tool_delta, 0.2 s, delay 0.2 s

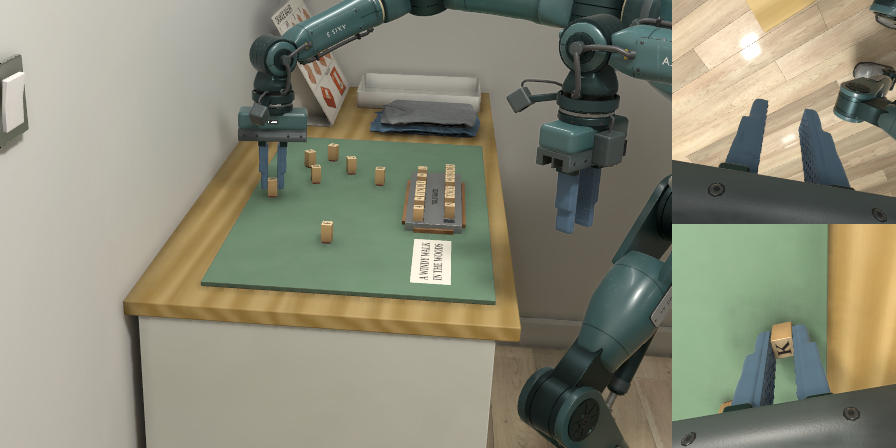R -96 527 1544, -1 100 -2, -100 -1 -2, 15. L 293 413 1089, 0 100 -1, 76 0 65, 27. Base. Camera 562, 1 36 93, 100 -2 0

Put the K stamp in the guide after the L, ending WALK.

R499498479500500502496 L500500500
